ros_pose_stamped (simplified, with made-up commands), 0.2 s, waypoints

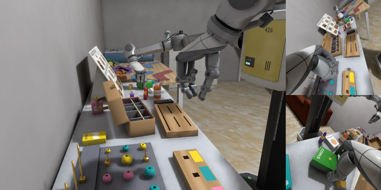R 540 -472 26, 0 0 -100, -38 93 0, 36, tips 13 14 134, 16 86 136, 6 47 77, -11 44 68. L 505 287 203, 0 0 -100, -50 87 0, 12, tips 16 -37 134, 26 -64 135, 7 -65 136, -11 -43 71. Base. Camera 698 730 354, -13 -94 -31, -99 15 -3
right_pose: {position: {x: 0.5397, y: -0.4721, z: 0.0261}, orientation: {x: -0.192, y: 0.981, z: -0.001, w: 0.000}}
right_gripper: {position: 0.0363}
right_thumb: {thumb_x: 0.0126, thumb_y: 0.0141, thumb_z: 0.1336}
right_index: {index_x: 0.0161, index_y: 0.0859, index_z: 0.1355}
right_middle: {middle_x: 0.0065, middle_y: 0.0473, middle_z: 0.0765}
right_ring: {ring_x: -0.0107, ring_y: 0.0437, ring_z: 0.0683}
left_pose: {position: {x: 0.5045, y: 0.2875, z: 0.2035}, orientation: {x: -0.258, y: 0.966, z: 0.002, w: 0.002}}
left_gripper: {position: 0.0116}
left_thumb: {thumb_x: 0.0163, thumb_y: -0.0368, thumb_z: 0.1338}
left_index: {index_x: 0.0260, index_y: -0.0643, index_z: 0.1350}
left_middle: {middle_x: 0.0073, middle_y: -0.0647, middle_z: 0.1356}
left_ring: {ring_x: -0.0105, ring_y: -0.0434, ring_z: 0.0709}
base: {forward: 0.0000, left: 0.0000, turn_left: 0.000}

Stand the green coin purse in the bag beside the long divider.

right_pose: {position: {x: 0.5383, y: -0.4727, z: 0.0314}, orientation: {x: -0.192, y: 0.981, z: -0.001, w: 0.000}}
right_gripper: {position: 0.0210}
right_thumb: {thumb_x: 0.0126, thumb_y: 0.0201, thumb_z: 0.1336}
right_index: {index_x: 0.0167, index_y: 0.0812, index_z: 0.1349}
right_middle: {middle_x: 0.0065, middle_y: 0.0473, middle_z: 0.0735}
right_ring: {ring_x: -0.0107, ring_y: 0.0437, ring_z: 0.0661}
left_pose: {position: {x: 0.5045, y: 0.2874, z: 0.2035}, orientation: {x: -0.258, y: 0.966, z: 0.002, w: 0.002}}
left_gripper: {position: 0.0117}
left_thumb: {thumb_x: 0.0166, thumb_y: -0.0374, thumb_z: 0.1339}
left_index: {index_x: 0.0260, index_y: -0.0635, index_z: 0.1349}
left_ring: {ring_x: -0.0106, ring_y: -0.0441, ring_z: 0.0702}
